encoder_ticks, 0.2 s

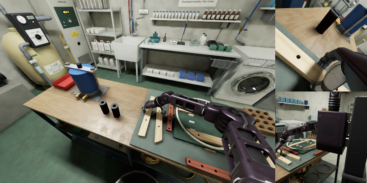R joints 72 34 -93 85 97 -43 -35, 513 -30 32, 0 0 -100, 23 97 0, 38, tips 12 13 105, 20 64 106, 5 64 105, -8 34 56, -18 33 50. Torso joints 634. Base. Head 6 43. Camera 134 7 581, 73 8 -68, 10 -99 0
2871,2433,988,3012,3151,1553,1652,38,12,13,105,20,64,106,5,64,105,-8,34,56,-18,33,50,634,0,0,2048,2114,2535

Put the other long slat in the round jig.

2871,2433,988,3012,3151,1553,1652,21,13,29,102,19,57,104,5,58,104,-8,34,54,-18,33,48,634,0,0,2048,2114,2535
